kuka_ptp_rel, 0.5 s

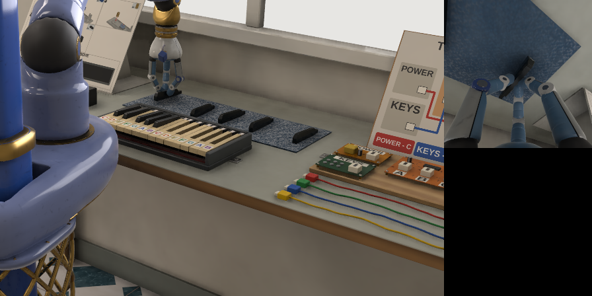R joints -21 63 -39 65 38 64 -96, 658 19 35, 0 0 -100, 21 98 0, 5, tips 0 -15 146, 3 6 146, -7 5 145. Torso joints 515. Base. Camera -1140 -750 611, 89 29 -35, 33 -94 5

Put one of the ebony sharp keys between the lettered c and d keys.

PTP_REL {A1 -1.75, A2 -8.97, A3 -1.69, A4 10.10, A5 -2.25, A6 0.23, A7 -3.14}
GRIP(18.8)
